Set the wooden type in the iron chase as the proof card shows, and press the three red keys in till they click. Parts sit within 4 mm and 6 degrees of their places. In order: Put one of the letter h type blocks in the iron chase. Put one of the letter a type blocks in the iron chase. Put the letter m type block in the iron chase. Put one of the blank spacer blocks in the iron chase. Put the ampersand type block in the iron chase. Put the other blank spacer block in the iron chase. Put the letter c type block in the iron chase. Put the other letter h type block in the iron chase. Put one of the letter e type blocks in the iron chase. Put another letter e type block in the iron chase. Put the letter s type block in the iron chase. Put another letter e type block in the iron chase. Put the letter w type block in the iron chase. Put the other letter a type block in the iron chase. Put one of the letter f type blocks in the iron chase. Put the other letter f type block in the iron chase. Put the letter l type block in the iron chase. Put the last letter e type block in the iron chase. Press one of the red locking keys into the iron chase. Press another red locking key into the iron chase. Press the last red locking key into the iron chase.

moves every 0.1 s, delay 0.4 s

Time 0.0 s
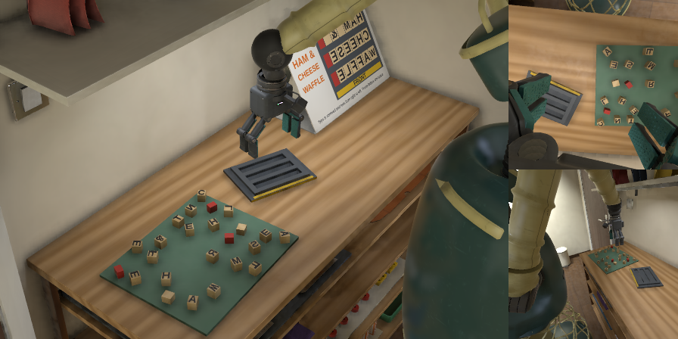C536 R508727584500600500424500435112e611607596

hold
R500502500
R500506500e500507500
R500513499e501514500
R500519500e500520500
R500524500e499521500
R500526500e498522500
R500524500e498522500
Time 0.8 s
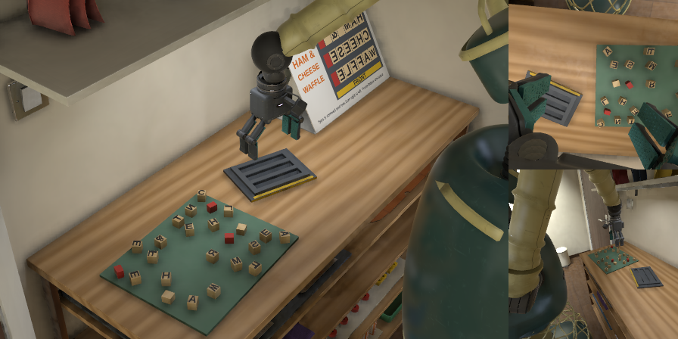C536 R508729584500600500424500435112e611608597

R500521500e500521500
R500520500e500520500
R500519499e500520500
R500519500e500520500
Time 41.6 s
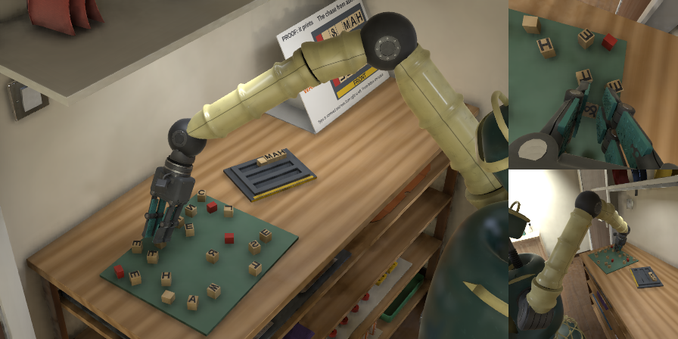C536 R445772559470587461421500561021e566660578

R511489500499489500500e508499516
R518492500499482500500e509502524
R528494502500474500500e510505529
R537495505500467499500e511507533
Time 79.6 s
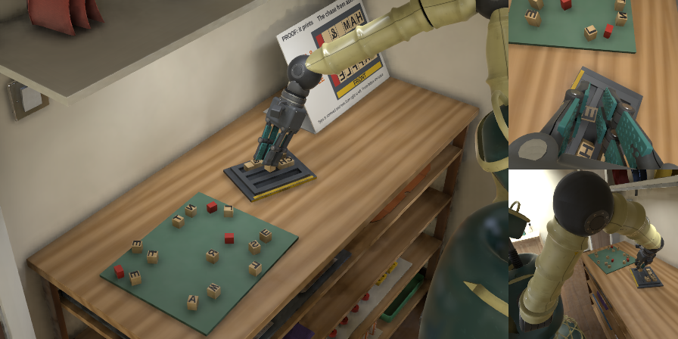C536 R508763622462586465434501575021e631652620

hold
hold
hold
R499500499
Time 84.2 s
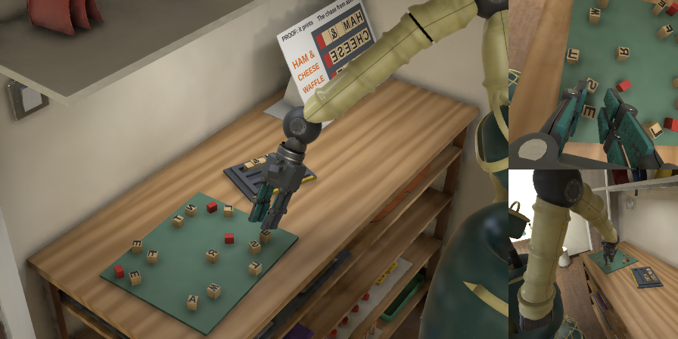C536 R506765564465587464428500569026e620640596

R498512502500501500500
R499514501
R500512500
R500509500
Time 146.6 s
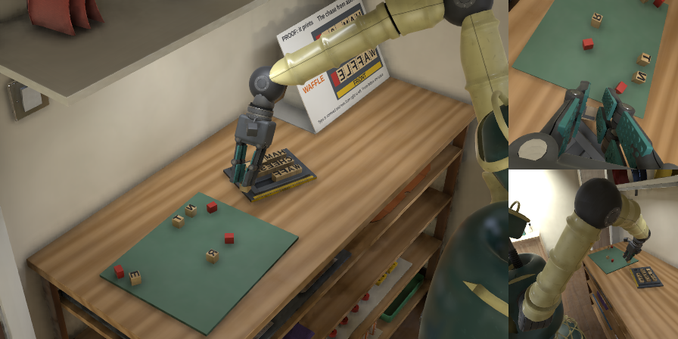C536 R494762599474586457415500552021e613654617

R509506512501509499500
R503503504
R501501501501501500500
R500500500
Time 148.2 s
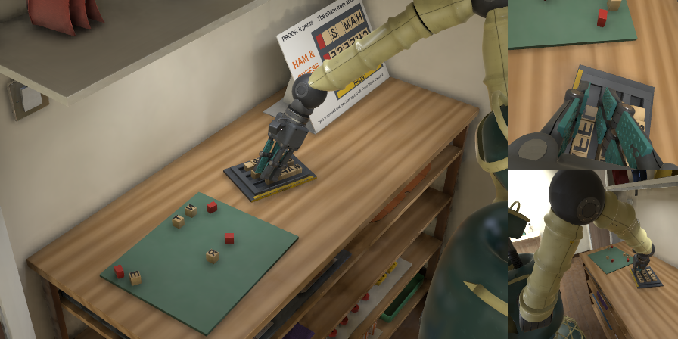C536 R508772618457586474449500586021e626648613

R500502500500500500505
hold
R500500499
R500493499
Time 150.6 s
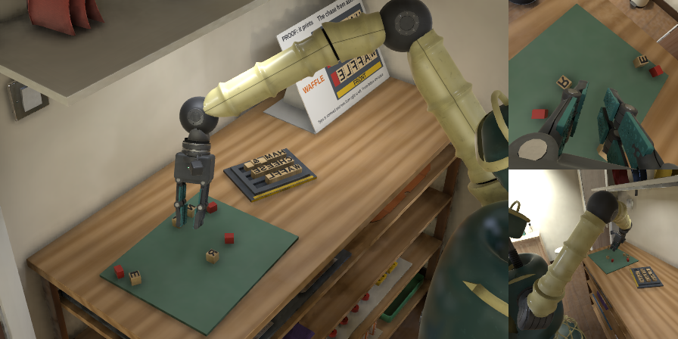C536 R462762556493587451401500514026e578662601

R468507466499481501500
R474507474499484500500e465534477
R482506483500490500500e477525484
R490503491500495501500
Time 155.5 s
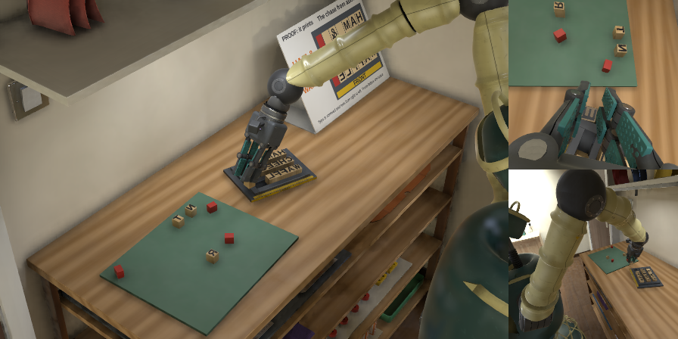C536 R497763606460586468439500579021e620648610

hold
hold
hold
R500507500
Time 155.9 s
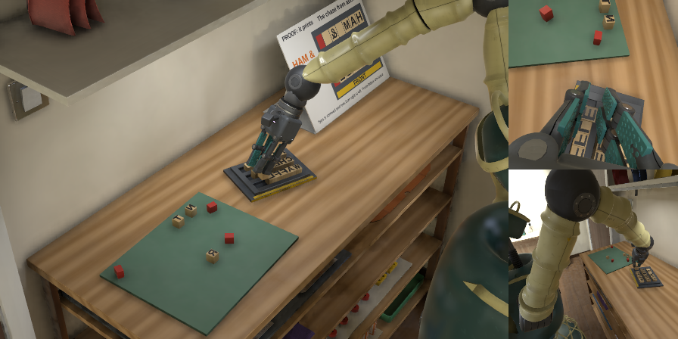C536 R503765615457586474448500586021e626646610

R499513499
R499515499
R500512500
R502509500
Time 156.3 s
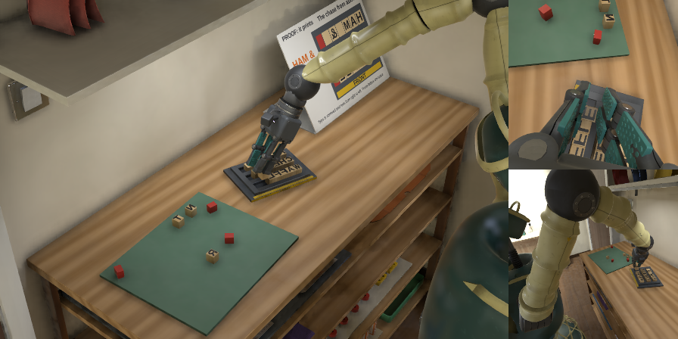C536 R503765615457586474448500585021e625646610

R503507502
R503504502
hold
R500501500
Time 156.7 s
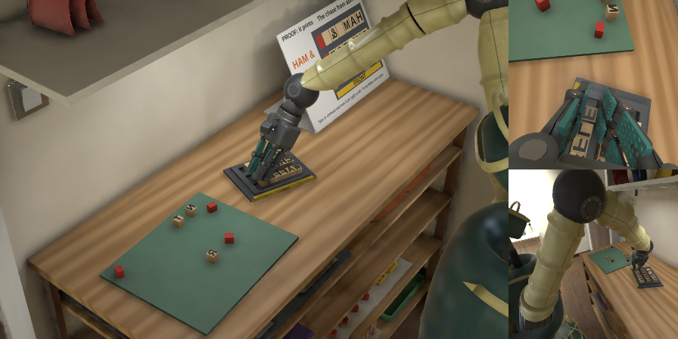C536 R503771615457587474448500585021e623648612

hold
R500501500500500500510
R500501500500500500505
R500498500
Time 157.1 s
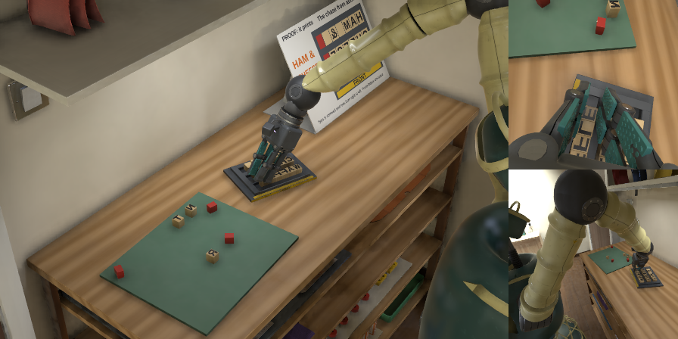C536 R504772616457586474448500585021e623649613

R500488500
R500478499
R498480495500498500500
R496488489500496500500
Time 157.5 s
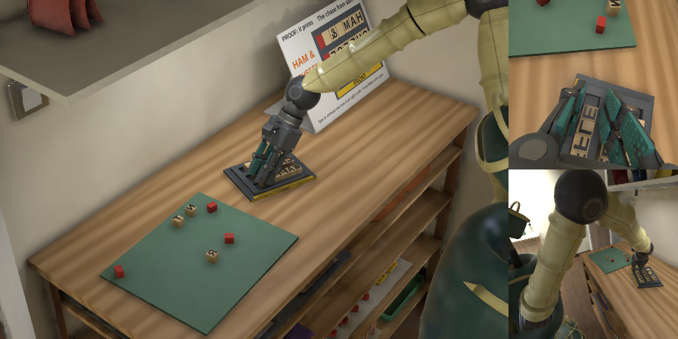C536 R504772616457587474448500585026e623649613

R492493480500491500500e496502502
R488492469500486500500e492505505
R484493458500480500500e484507506
R482496449500475500500e477510507
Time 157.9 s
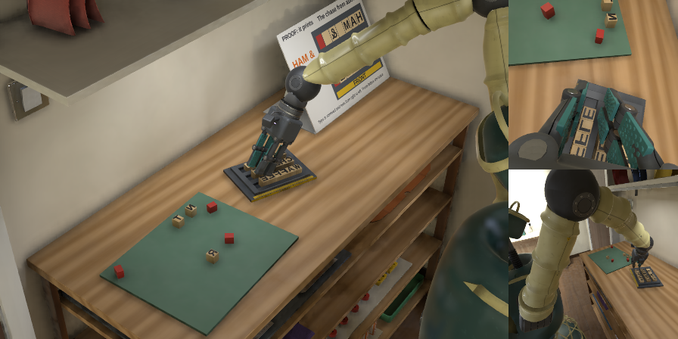C536 R503765615458586473446500584026e625646610

R482498444500471500500e471512508
R482499443500469500500e466515507
R483500445499468500500
R485501448499468500500
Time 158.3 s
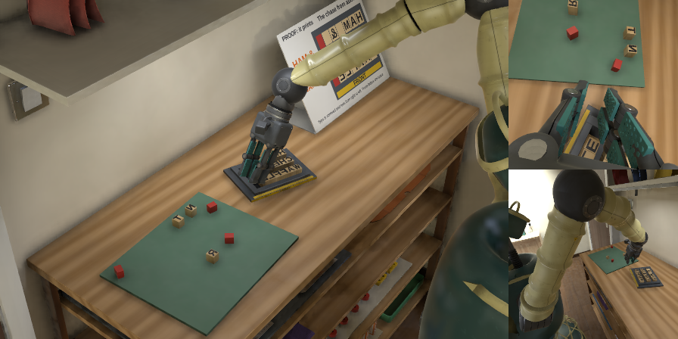C536 R498762600465587464428500569026e621648611

R487504454499470500500
R489507461499473500500
R491508472499480500500
R495506484499488501500
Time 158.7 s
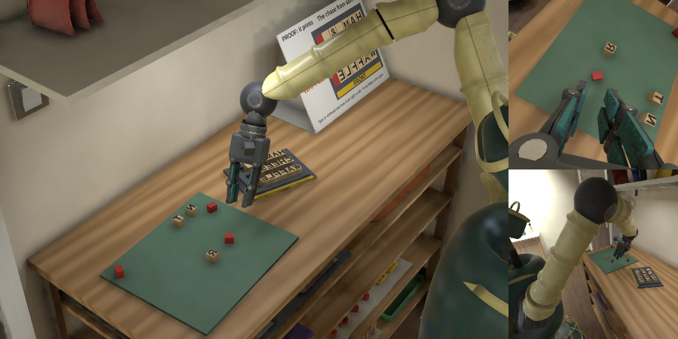C536 R491762578483587454406500535026e607653613

R498503492
R500501498500499500500
hold
hold
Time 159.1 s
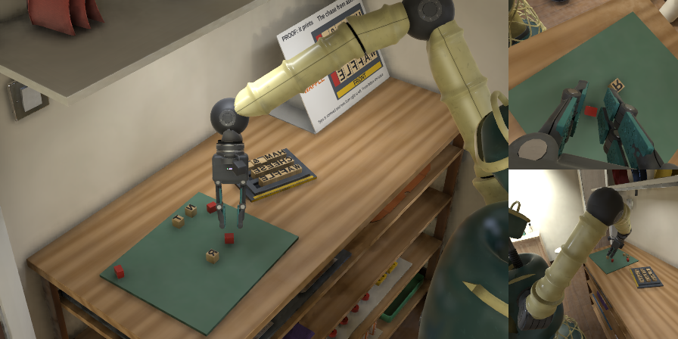C536 R486765561503587450400500495026e591660611

hold
hold
R499505500500500500504
R498511501
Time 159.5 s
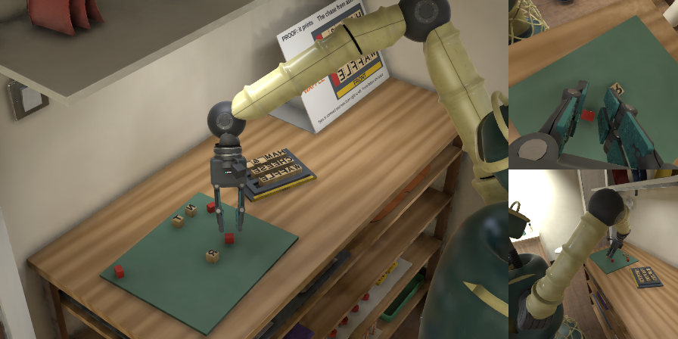C536 R486765560504587450400500492026e589660610

R498514501e493508506
R499514500
R500511499
R500508499
R500504500
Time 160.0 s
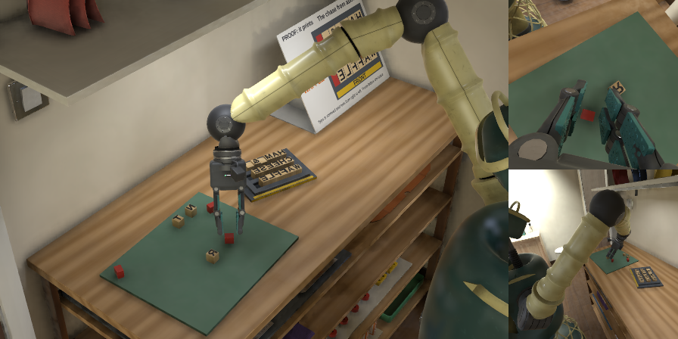C536 R486768560504587450400500492030e588661611

hold
hold
hold
R500500500500500500483
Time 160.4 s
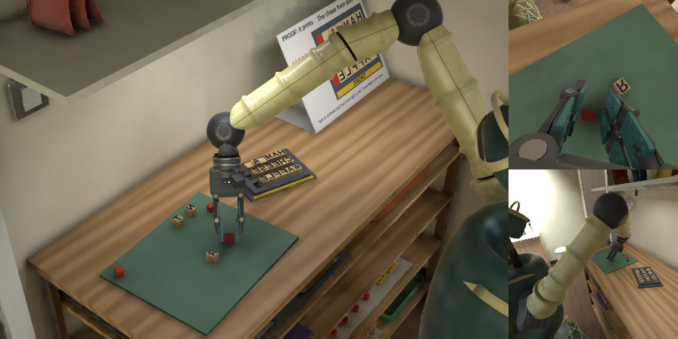C536 R485772560504587450400500492030e586664612

hold
hold
hold
hold
R500499499500500500492
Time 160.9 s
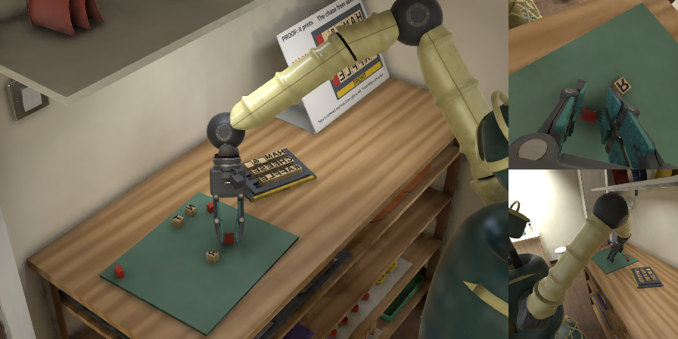C536 R485773560504587450400500492030e586664612

R500493499
R500482500
R500477502500501500500
R500481506500504500500
R500487514500508500500
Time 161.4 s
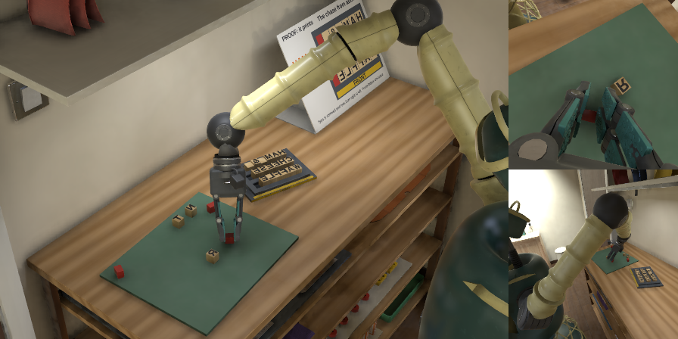C536 R485773560504587450400500492020e586664612

R500491524500514500500
R499493537500521500500e524493508
R499494551500527500500
R500497560500530500500
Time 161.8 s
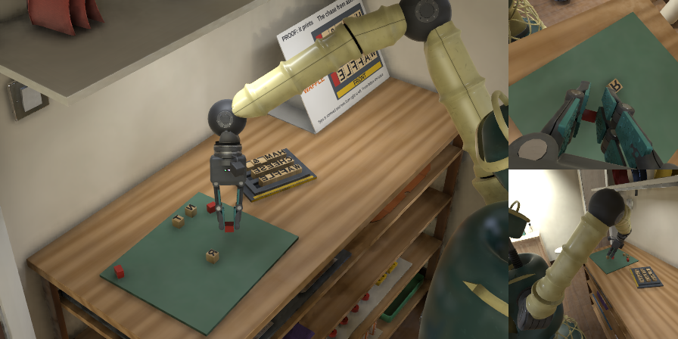C536 R485764562502587450400500496020e590661611

R501498564500531500500
R503500567501531500500e525492502
R504501569501530500500
R505503566501528500500
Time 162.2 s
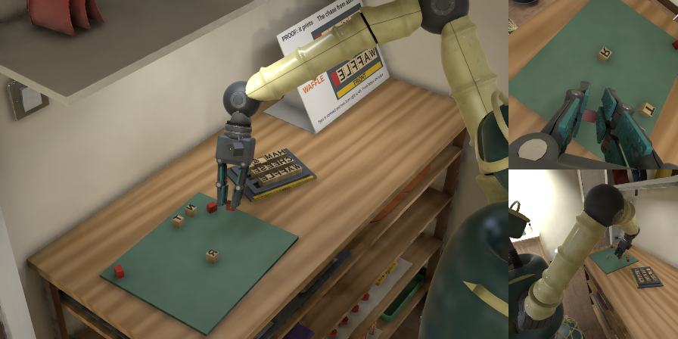C536 R485762580485586452404500530020e599658614

R506506561501525500500
R506507549501521500500
R505507534501514500500
R503505518501508500500
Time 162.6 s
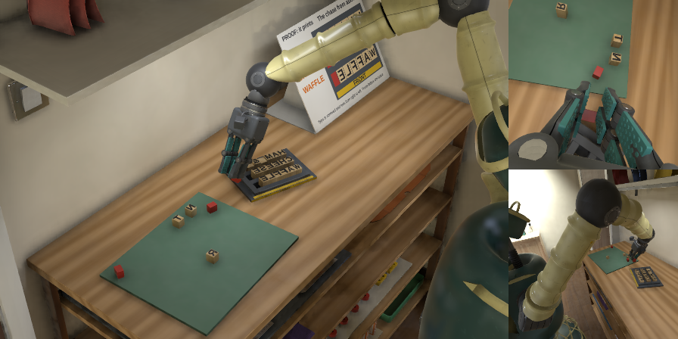C536 R486762609466586463427501568020e610655616

R500502506e501500501
hold
hold
hold
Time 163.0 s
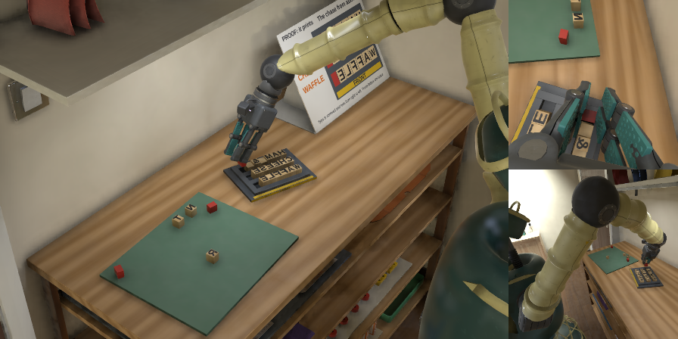C536 R489765628457586473447501585020e613653616

R500506500
R501512500
R501511501
R502506501
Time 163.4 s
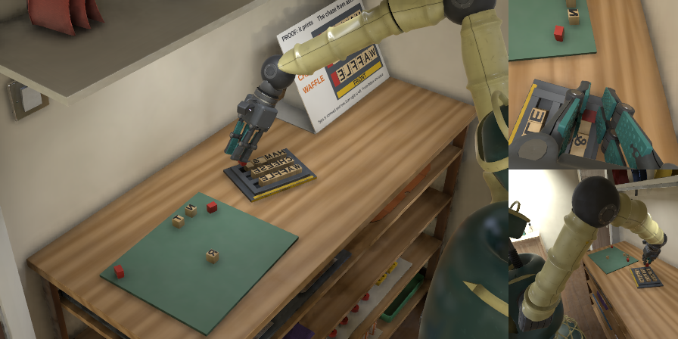C536 R489765629457586474448500586020e614653616

R502504500
R501505500
R499507499
R499508499
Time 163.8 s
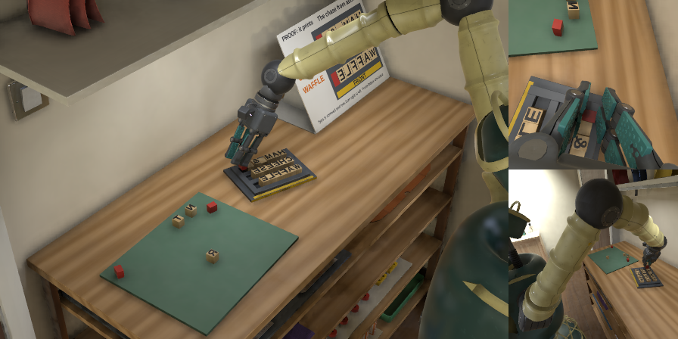C536 R489769629457586474448500586020e613655618

R499508499
R499509499
R499509499
R500508499
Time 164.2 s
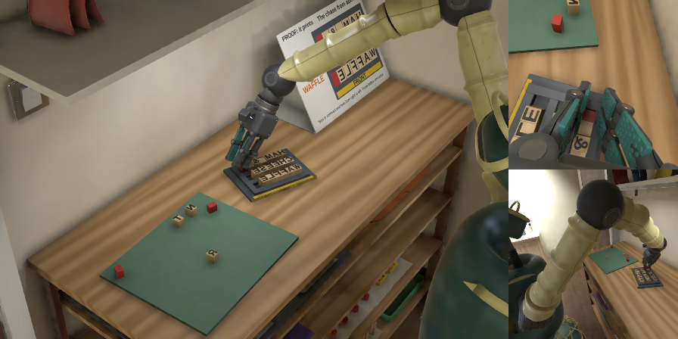C536 R489771629457586474448500586020e612655618

hold
hold
R500502499
R500499499
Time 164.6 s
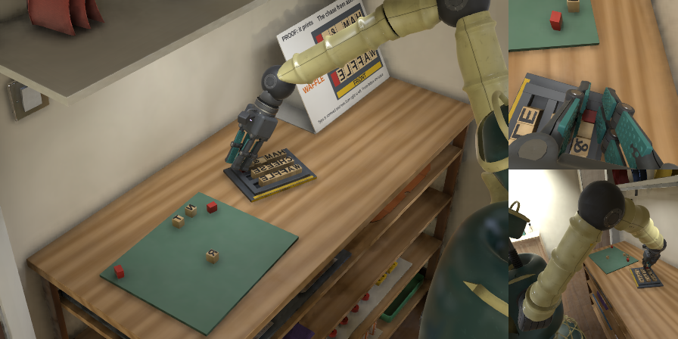C536 R489772629457587474448500586020e611656619

R500498499
hold
hold
R500498499500500500510
R500498499500500500506
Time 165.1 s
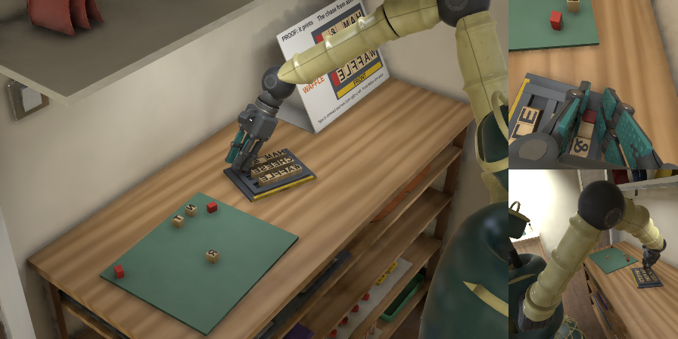C536 R489772629457586474448500586020e611656618

hold
hold
R500494500
R500482500
R499478497500498500500
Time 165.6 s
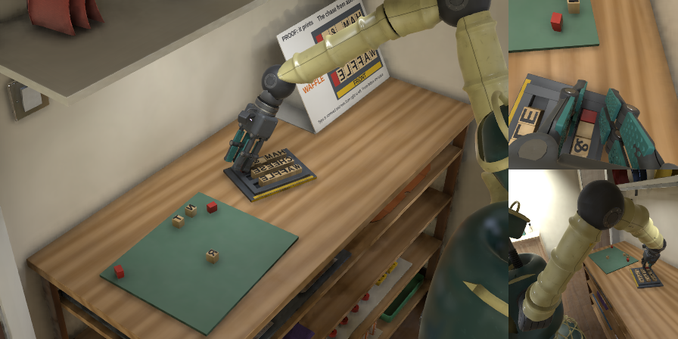C536 R489772629457586474448500586026e612656618

R497484492500495500500
R494492485500490500500e498504504
R491493476500483500500e494508509
R489493466500476500500e488512511
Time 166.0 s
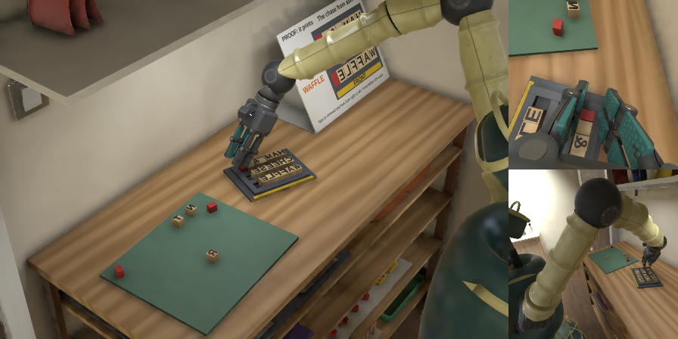C536 R489767629457586474448500586026e613654617

R487495459500469500500e481516512
R488497457500465500500e475519512
R490498458500462500500e471521510
R492499461500461500500e468522507
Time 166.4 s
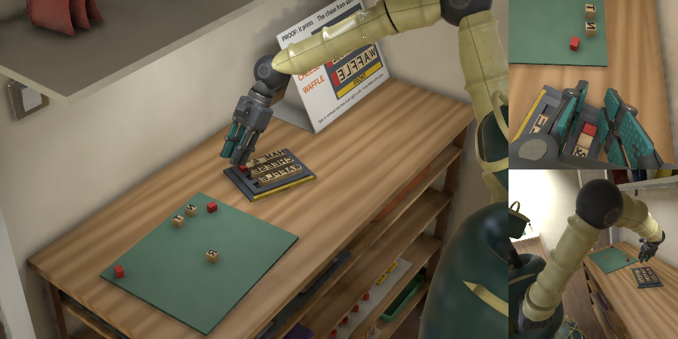C536 R486763621463587466432500574026e612655618

R493500466499461500500
R494501472499461500500
R494501478500461500500
R493503484500462500500
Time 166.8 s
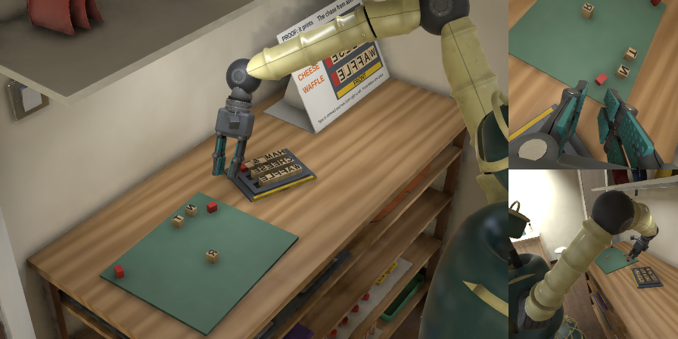C536 R482762603485587453404500529026e602662622

R492506489500465499500e462523494
R493508494500471499500
R494507496500480500500
R496504497500489500500
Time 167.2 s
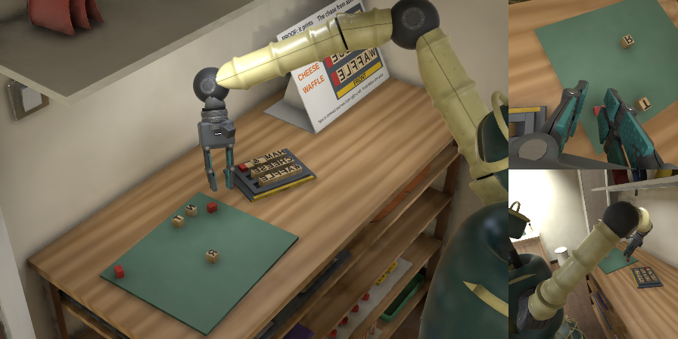C536 R479762592514587453404499471026e587671621

hold
hold
R501500500500500500500
hold
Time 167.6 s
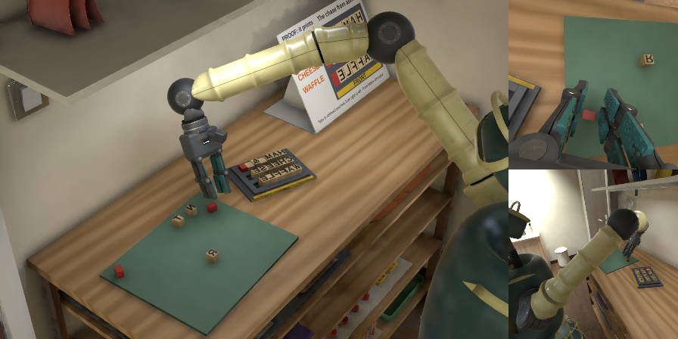C536 R476765589531587461422500438026e574678618

R500503500500500500504
R499507499
R498512498
R499514499
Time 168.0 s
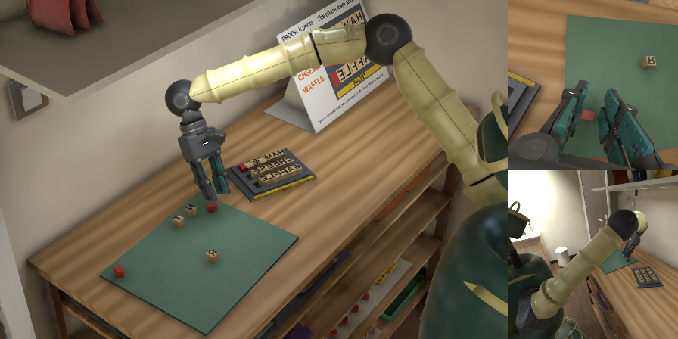C536 R476765589532587462423500436026e573679618

R500513500
R500510500
R500506499
hold
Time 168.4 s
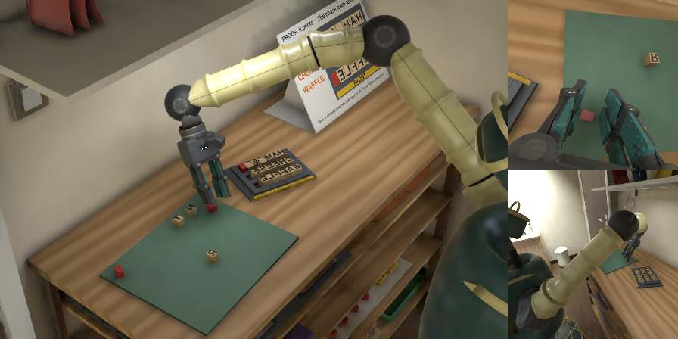C536 R476768589532587461423500436030e572680618

hold
hold
hold
R500500500500501500482
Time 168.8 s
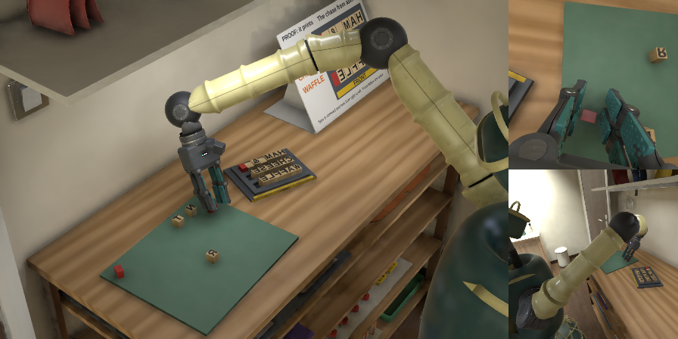C536 R476773589532587461423500436030e571682618

hold
R500500500500500500500
hold
R500494499
R500482499
R501477499500502500500e507492500
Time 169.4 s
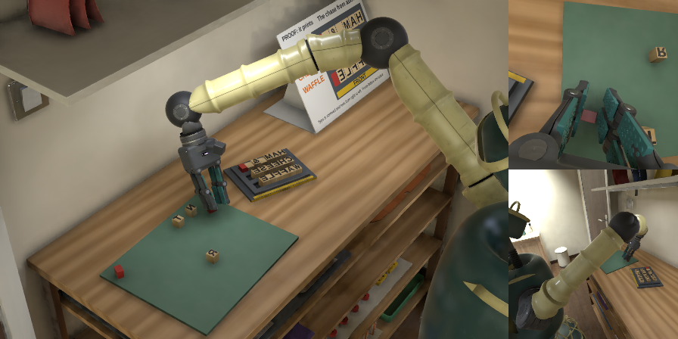C536 R476773589532587461422500437020e571681618

R503481499500504500500e509493502
R504487500500510500500
R506490500500517500500
R509492501500524500500
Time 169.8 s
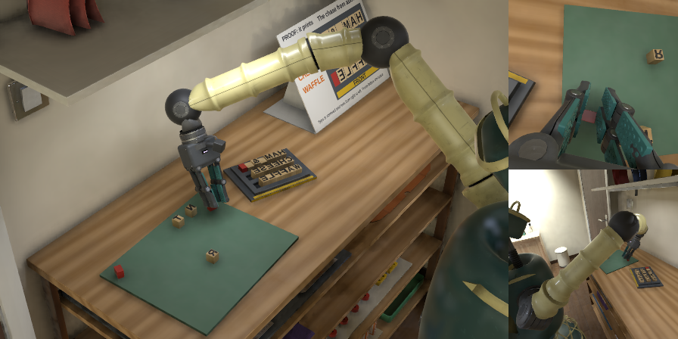C536 R476769589532587461422500437020e572680618

R510494503500531500500
R510496507499536500500e539480508
R510497513499538501500e541480507
R510499520500539501500e541478503
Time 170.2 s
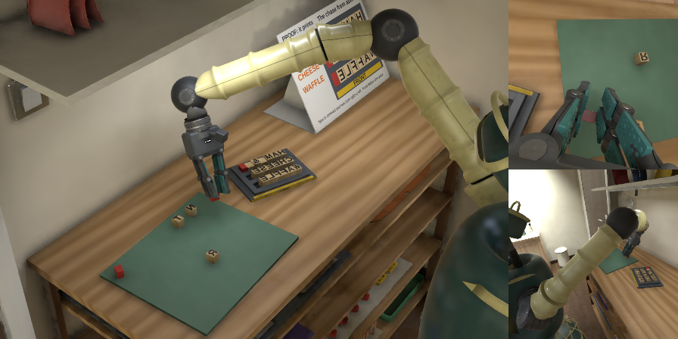C536 R477763589525587457414500449020e577676619

R510499525500539500500e539477498
R512499530500538500500e537477493
R514501535501538500500e535477489
R515503538501538500500
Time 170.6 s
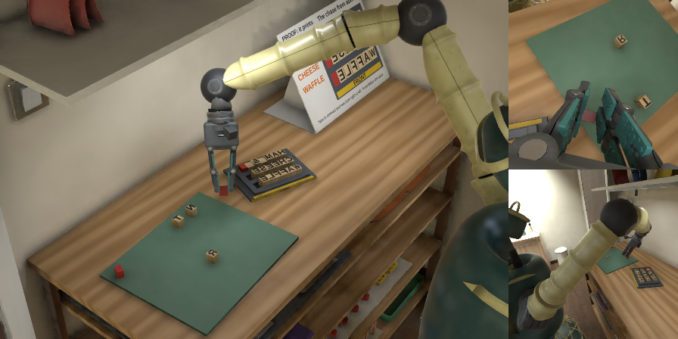C536 R481761591505586450400500490020e593667621

R517505540500536500500
R516507535500529500500
R512507525501519500500
R506505513501510499500
